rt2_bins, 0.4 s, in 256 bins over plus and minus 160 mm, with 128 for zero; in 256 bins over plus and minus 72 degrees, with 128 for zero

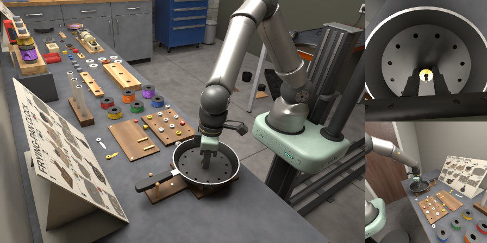R 511 56 48, 0 0 -100, 64 77 0, 23. Camera 915 482 600, -48 -67 -57, -84 54 6

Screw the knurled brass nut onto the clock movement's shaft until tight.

0 128 128 128 129 128 43 255
